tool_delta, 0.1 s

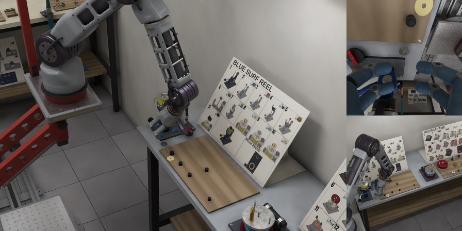R -20 1046 1391, -24 90 37, -84 0 -55, 36, tips 18 -26 131, 18 26 131, -18 25 130, -18 -25 131. Base. Camera 1105, 1 58 82, 100 -1 0

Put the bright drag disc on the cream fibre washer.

R501500531502500503499i500500500m500500500r500500500
